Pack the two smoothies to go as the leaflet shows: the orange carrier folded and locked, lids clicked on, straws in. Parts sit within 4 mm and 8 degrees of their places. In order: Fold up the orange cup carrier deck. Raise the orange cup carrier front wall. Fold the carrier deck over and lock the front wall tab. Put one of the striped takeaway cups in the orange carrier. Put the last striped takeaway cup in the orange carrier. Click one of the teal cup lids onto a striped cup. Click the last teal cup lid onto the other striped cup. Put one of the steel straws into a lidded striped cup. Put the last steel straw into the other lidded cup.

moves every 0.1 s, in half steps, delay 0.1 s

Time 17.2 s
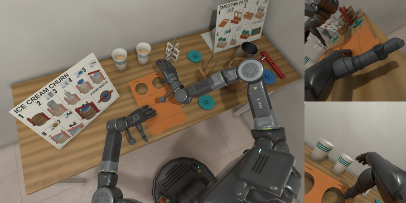C565 R525707393469571563469430564096t515488623i521606624m504607626r487607622l473603603e610642355 L504743330519597515421524444096t623489537i523366607m503362614r484371611l462377585e471701236

Li500506505m499512508r502504503
Ri500500501 Lm500511508r502505504
Ri500501500 Li500503502m500510507r502506504
Lm499511508
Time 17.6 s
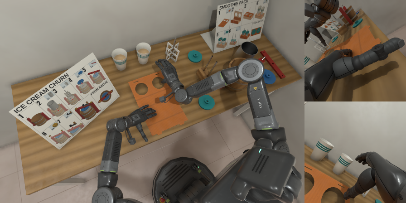C565 R525707393469571563469430564096t515487623i521605624m504607626r488607622l473602603e610642355 L504743331519597515421524444096t623489537i524371611m505363616r486372613l462377585e471701236

R501500498t500506501i500496501m500498499r500498500l500498501 Lr501506503
R499498482t500506502i500494502m500495500r500495500 L499500497i500502502m498512507r500505502
R498498462496500498500i500495501 L497486501i499502502m497510505r499503501
R495496435493502497500m500496500r500497500 L485474515493502506500i500501501m496506503r498501499
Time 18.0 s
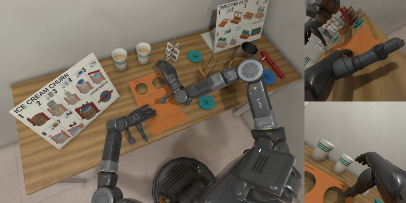C565 R525707389470572562468431565094t515492624i521601626m504603625r488602622l473599605e609642354 L504741331519597514421523444096t623489537i524373613m504367618r486376615l462377585e471700236

R494494411491502496500l499502499 L472466532i500499500m497502500r499497498
R492494395490500494500 L453466550m500495496r500496498
R493496393490500494500 L439476563m502494496
R491496390487502495500 L442490560
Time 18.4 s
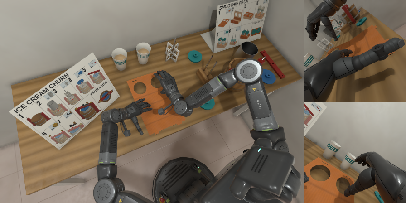C565 R523707369473577557467437570092t515493625i521600625m504600625r488601622l473599605e602638350 L494735341517598512420521444096t623489537i524372612m502366617r485373612l462377585e474695248

R491498392487502495500 L457504545m502498499
R493496393488500493500 L477514525
R492496388488500493500 L492522510
R496500390489500495500 L500528500
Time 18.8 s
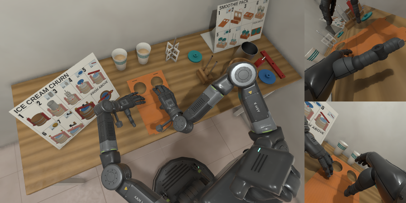C565 R521707346476583550465445575092t515493625i521600625m504600625r488601622l473599605e592637344 L488738347517598511420521444096t623489537i524372612m504364616r485372612l462377585e479694257

R500508392491500496500 L502528496e501510503
R512524399493502497500 L501518498
R523540408494502498500e439550475
R526556428e448580494 Lm500502502r500501501
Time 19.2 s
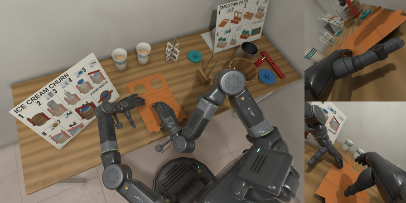C565 R523712324479586546464449578092t515493625i521600625m504600625r488601622l473599605e580642337 L487742347517598512420521444096t623489537i524372612m504362615r485372612l462377585e479696257

R523566451e462602508 Lm500503503
R513566479e479596513 Li499502502m499505505r500502502
R501560503e493574512 Li499503503m499506505r500503502
R493542521e508550518 Li500501501m498507505
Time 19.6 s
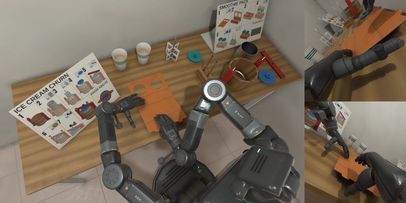C565 R526725318479587545464450579092t515493625i521600625m504600625r488601622l473599605e574661339 L487742347518598513420522444096t623489537i524373613m504363616r485373613l462377585e479696257

R487518531e515512517 L503504499m498505503
R485502535500498500500e512478507 Li501495496m498502500r500501500
R488500534e511472505 Li501494496m498499498r500499499
R493500523 Li500497498m499497496r500498498
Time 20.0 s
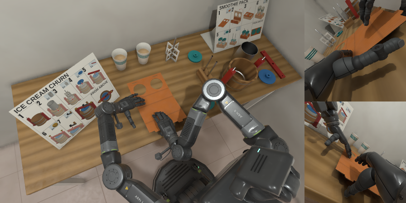C565 R523728324479587545463450579093t515492624i521600625m504600625r488601622l473599605e577660341 L488742347518598513420522444096t623489537i524370611m503363615r485373613l462377585e479696257

R497500512 Li500501501m500500498r500497498
Rt501502500 Lm501502500
Li500503502m501505504r500500501
Lm502506507r501502502
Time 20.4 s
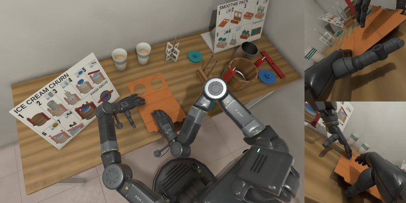C565 R522728326479587545463450579092t515493624i521600625m504600625r488601622l473599605e577659342 L488742347517598512420521444096t623489537i524370611m504362613r485370611l462377585e479696257

R494500498502502501500 Lm502506506r501504504
R484500496502506501500e488518493 Li499504502m502506506r501506504
R484500498e494520500 L496494498499502502500i499502502m501508506r500506503
Rt502500500e496510498 L489482500i499500500m501508505r500501500
